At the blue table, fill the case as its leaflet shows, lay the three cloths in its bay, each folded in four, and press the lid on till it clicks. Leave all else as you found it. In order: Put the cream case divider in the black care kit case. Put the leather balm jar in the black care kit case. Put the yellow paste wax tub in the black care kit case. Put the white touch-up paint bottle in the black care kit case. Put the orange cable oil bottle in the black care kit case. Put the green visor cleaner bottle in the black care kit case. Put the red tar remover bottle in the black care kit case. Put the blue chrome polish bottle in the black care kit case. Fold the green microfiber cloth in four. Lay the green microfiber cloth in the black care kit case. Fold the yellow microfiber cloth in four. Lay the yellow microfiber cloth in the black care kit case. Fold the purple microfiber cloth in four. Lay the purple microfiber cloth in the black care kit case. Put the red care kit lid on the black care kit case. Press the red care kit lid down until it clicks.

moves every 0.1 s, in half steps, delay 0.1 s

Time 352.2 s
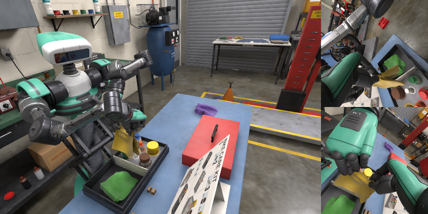C529 R465604384489599510546496589000t517538625i522550626m506546624r490543556l478542551e390591375 L448604394527595482547503588000t512464625i518453624m507452626r490457556l478458551e471561504

B501493500
hold
hold
hold
hold
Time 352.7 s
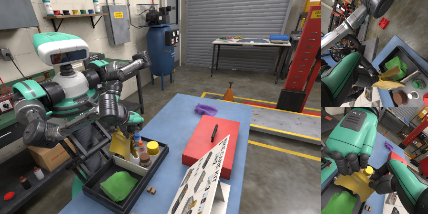C529 R464604382489599509546497589000t517538625i522550626m506546624r490543556l478542551e388591371 L447603391527595482547503588000t512464625i518453624m507452626r490457556l478458551e469561501

R499500498
hold
hold
hold
hold
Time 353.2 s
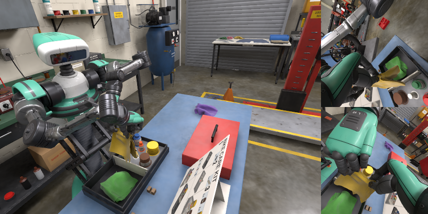C529 R464604382489599509546497589000t517538625i522550626m506546624r490543556l478542551e388591371 L447603391527595482547503588000t512464625i518453624m507452626r490457556l478458551e469561501

hold
hold
hold
R500506500 L500504500
R498512501 L498512501
R498522501 L499522503
